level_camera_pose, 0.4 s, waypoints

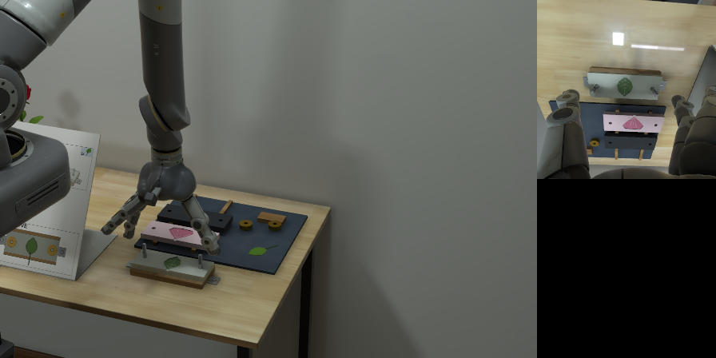R -185 955 1547, 0 100 0, -95 0 30, 152, tips 0 -94 176, 30 124 157, 0 91 178, -30 123 158. Camera 1801, 1 47 88, 100 -2 0
R454739637500600500405500530152t500500500i500500500m500500500r500500500

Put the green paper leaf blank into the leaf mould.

R455739638500600500411500546133t500514500m500484500r500501499
